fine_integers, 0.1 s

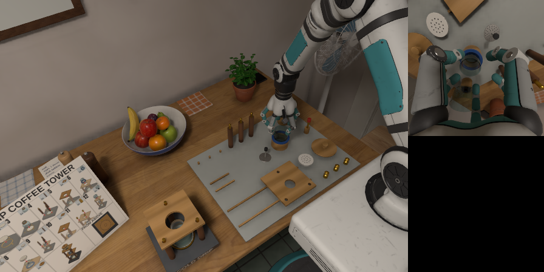R 548 -122 144, 0 1 -100, 100 0 0, 74, tips 0 -47 147, 42 -13 146, 26 35 146, -26 36 146, -42 -13 146. Base. Camera -6 464 949, 62 -29 -73, -51 -85 -10
54842,-12197,14369,-22192,-22139,-18,7384,0,-4701,14652,4154,-1330,14631,2581,3519,14622,-2591,3570,14628,-4163,-1343,14633,0,0,0

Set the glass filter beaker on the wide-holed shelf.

55152,-14270,12670,-22243,-22173,49,7480,0,-4501,14652,4256,-1464,14644,2647,3704,14634,-2691,3670,14628,-4263,-1343,14633,-2,1,2
